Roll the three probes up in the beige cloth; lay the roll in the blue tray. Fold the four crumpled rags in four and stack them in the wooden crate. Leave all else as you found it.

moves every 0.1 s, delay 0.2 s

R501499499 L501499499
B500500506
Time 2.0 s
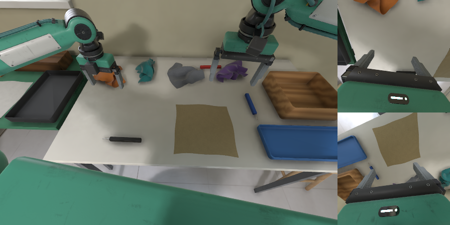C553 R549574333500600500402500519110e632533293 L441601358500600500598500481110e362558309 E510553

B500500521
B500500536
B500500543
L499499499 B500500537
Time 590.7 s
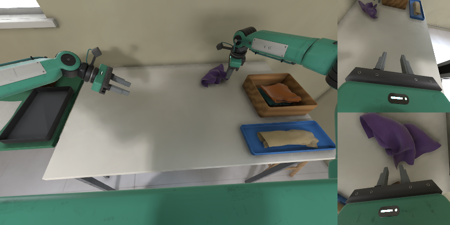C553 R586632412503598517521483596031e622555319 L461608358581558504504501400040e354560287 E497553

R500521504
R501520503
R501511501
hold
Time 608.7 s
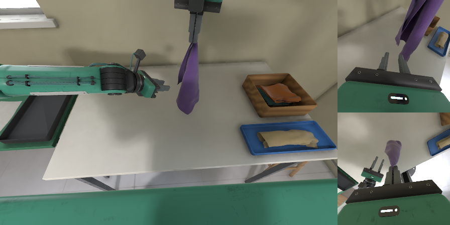C553 R520555356500600500595500469002e600496308 L502602358569554549558500418028e375557310 E497553

L507500504e508498506
L503499501e502502502
Le502501501
hold
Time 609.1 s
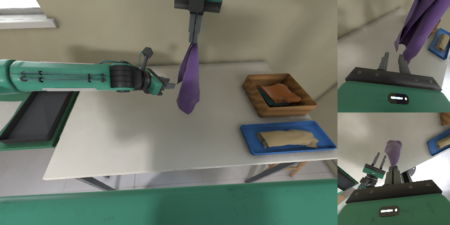C553 R520554356500600500595500469002e600496308 L506602361569554549558500418028e378556312 E497553

hold
hold
hold
L499500499
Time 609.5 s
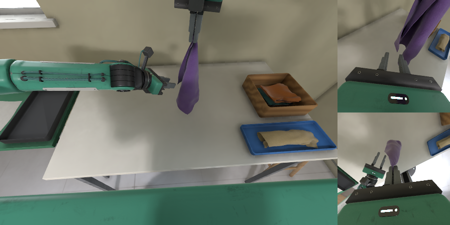C553 R520554356500600500595500469002e600496308 L506602361569554549558500418028e378556313 E497553

hold
hold
L500499499
hold
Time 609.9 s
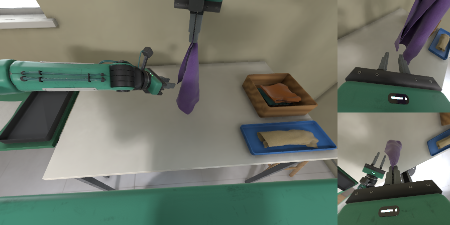C553 R520554356500600500595500469002e600496308 L505602361569554549558500418028e378556312 E497553

hold
L503499498
L507499496500500500497
L509499496
L508499497
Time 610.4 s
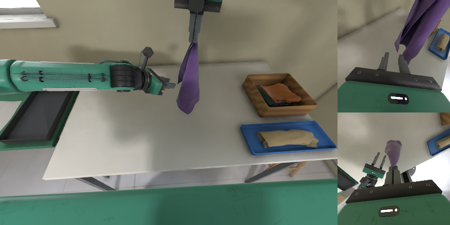C553 R520554356500600500595500469002e600496308 L507602361569554549558500418028e379556313 E497553

L509500500
L510500504
L511500507
L511500507
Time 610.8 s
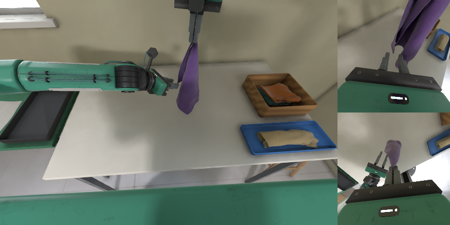C553 R520554357500600500595500469002e600496308 L511602362569554549558500418025e382557315 E497553

L511500506
L509500506
L506500503
hold
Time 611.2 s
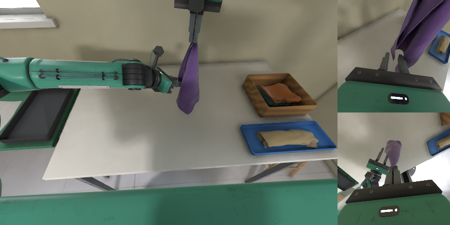C553 R520554356500600500595500469002e600496308 L515603365569554549558500418025e387558318 E497553

hold
hold
L497500498500500500494
L494501496500500500475
L495501496
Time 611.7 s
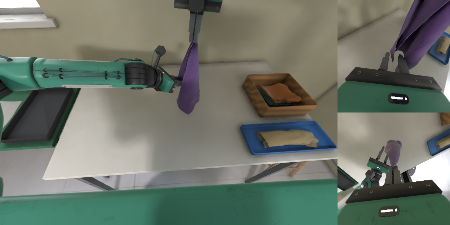C553 R520554356500600500595500469002e600496308 L514603364569554549558500418010e387558318 E497553

L498500498
hold
hold
hold
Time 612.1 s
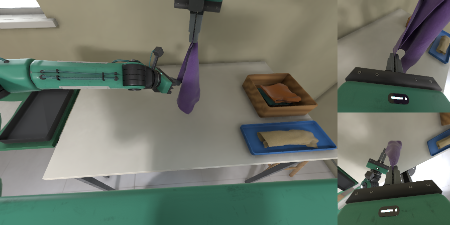C553 R520554356500600500595500469002e600496308 L514603364569554549558500418002e385558317 E497553

hold
hold
hold
hold
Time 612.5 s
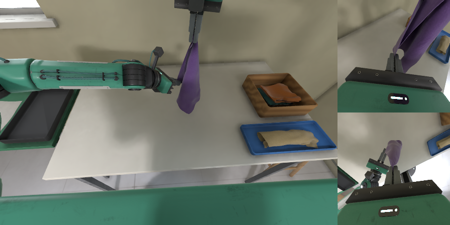C553 R520554356500600500595500469002e600496308 L514603364569554549558500418002e386558317 E497553

hold
hold
hold
hold
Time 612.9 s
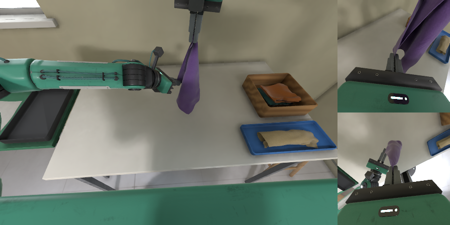C553 R520554356500600500595500469002e600496308 L514603364569554549558500418002e385558317 E497553

hold
hold
hold
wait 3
R503500498500493500500 L493498497499502504500
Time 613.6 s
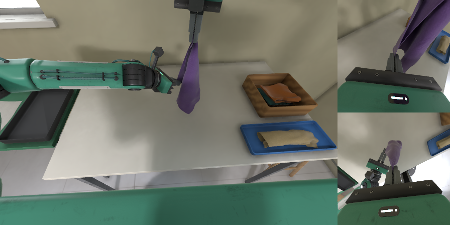C553 R520554356500600500595500469002e600496308 L514603364569554549558500418002e386558318 E497553

R506501497500485500500 L487496496497504508500e498465497
R507502497500482500500 L484494495497505509500e498458495
R507503497500481500500 L484494495497505509500e500459494
R506503498500481500500 L484494495497505509500
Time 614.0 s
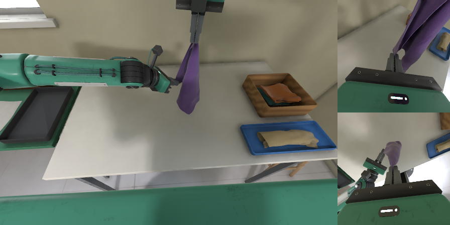C553 R522555356500600500599500486002e602498308 L509602363566561544554502416002e384547316 E497553

R506504498500481500500 L485494496496505510500
R506504498500481500500 L486494495496505510500
R506504498500481500500 L486493495497505509500
R505505498500482500500 L485493495497505509500
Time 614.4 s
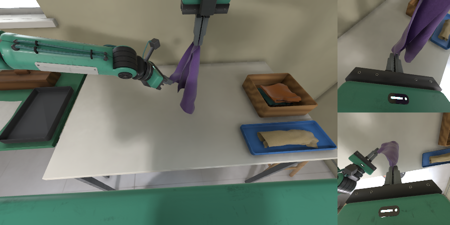C553 R525557356500600500599500514002e606502309 L503600362560572536547505412002e385533313 E497553

R505506498500482500500 L486492494497505509500
R505506498500481500500 L487492494497505510500
R505506498500481501500e505507502 L487492494497505510500e501490497
R504506498500481501500 L487491494496505509500e501490497
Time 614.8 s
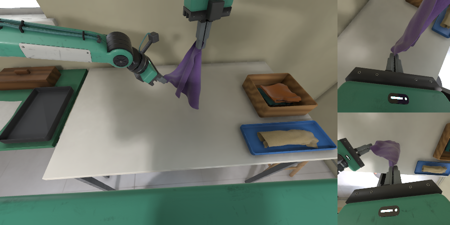C553 R527559355500600500593500537002e609506311 L497598360553580529540507409002e384528311 E497553

R504506498501482500500 L487491495496505509500
R503507498501482500500 L487491495497506509500
R503508498500481500500 L487491495497506509500
R503508498500481500500 L488490494497505510500
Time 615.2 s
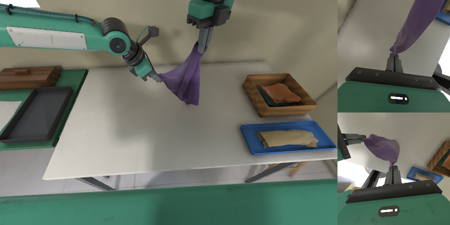C553 R529563355500600500579500561002e611509311 L491594358543588521532507406002e384524309 E497553

R502508498500482500500 L489489494497505510500
R502509498500482500500 L489489494497505509500
R502509499500481500500 L489489495497505509500
R501509499500481500500 L489489494497505510500
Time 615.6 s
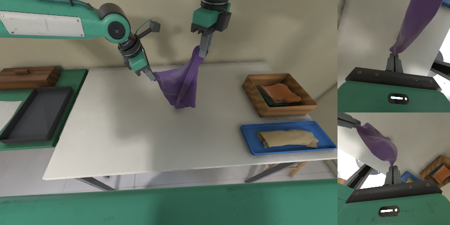C553 R530567355500600500560500580002e613513313 L486590356532594515524507403002e385521309 E497553

R501509498500481500500 L490489494496505510500e510488501
R501510498500482500500 L491488494496505509500
R501510498500482500500 L491488494497505509500
R500511499500481500500e500508504 L491488494497505509500
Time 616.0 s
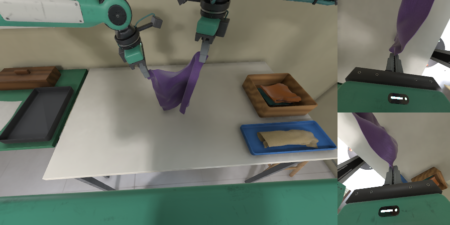C553 R530571354500600500535500594002e614517314 L482586355520598508516505401002e388516308 E497553

R498511499500481500500 L491487494497505509500
R497511498500481500500 L492487494497505510500
R498510498500483501500 L493488495497505509500
R499506499500489501500 L496492496498503506500
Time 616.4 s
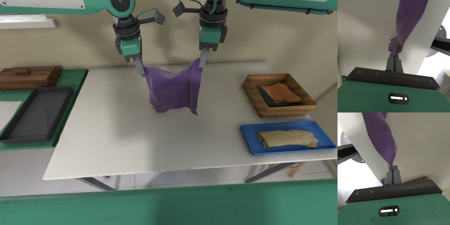C553 R530577354500600500505500600002e614521316 L477580352505600502508502400002e392512308 E497553

L499496498
hold
hold
hold
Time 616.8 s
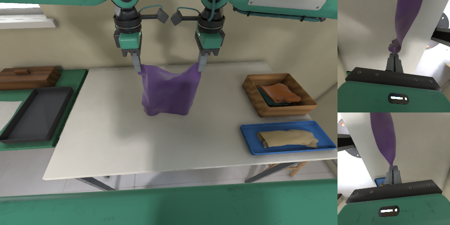C553 R529578354499600500495500600002e614522316 L476578352500600500505500400002e394510308 E497553

hold
hold
R499499499
hold
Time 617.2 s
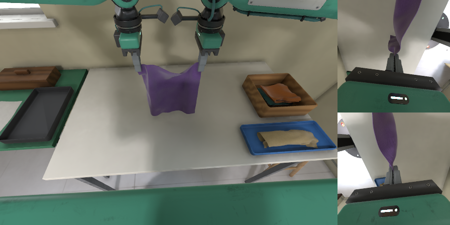C553 R529578354500600500495500600002e614522316 L476578352500600500505500400002e394510308 E497553

hold
hold
hold
hold
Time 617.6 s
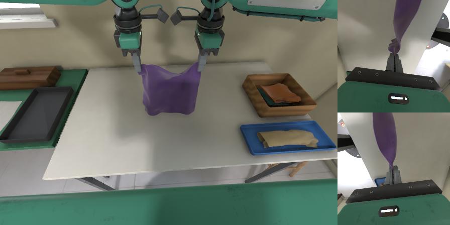C553 R529578354500600500495500600002e614522316 L476578352500600500505500400002e394510308 E497553

hold
hold
hold
hold
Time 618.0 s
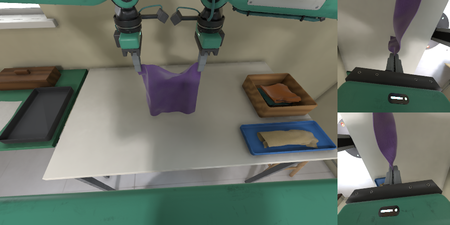C553 R529578354500600500495500600002e614522316 L476578352500600500505500400002e394510308 E497553

hold
hold
hold
hold
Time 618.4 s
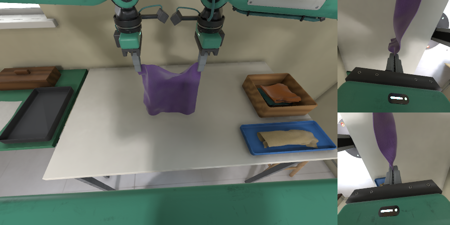C553 R529578354500600500495500600002e614522316 L476578352500600500505500400002e394510308 E497553

hold
hold
hold
hold
